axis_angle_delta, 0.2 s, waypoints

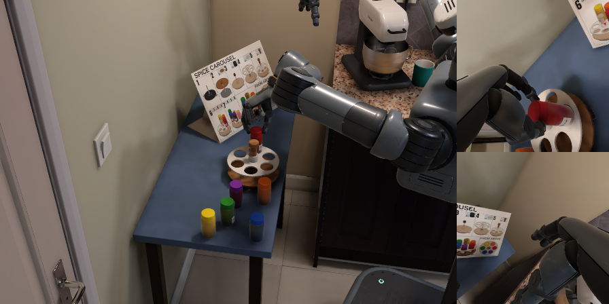R 532 -220 422, 0 0 -100, 64 -77 0, 96, tips 17 -13 122, 29 106 123, 6 107 125, -18 107 121. L 573 28 137, -20 31 -93, -81 -58 -2, 15, tips 17 -25 123, 26 -70 125, 6 -45 64, -14 -43 57. Camera -72 1255 1059, 42 -69 -59, -86 -51 -1

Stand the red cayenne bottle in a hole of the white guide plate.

right position: 0.0 0.0 0.0; rotation: -0.01 0.32 -0.95 0.1
left position: 0.0 0.0 -3.4; rotation: -0.13 0.99 -0.03 1.2; gripper: 0.0; thumb: 0.3 -1.8 -0.5; index: -0.2 1.9 -0.6; middle: 0.0 0.0 0.0; ring: 0.0 0.0 0.0
